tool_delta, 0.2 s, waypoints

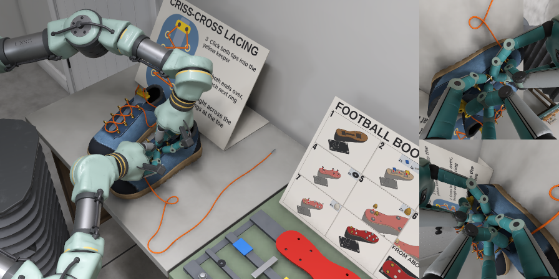R -134 900 880, 45 49 75, -51 83 -24, 7, tips 0 24 111, 5 2 144, -5 2 144. L -120 893 896, -37 93 0, -59 -24 -78, 20, tips 0 -28 102, 12 -7 146, -10 -7 146. Base. Camera 1000, 0 70 72, 100 0 0

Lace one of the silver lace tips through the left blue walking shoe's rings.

R500499499500500500511t500500500i481498488m519498488 L502500500500500500501t500500500i500500500m499498502 B500500500
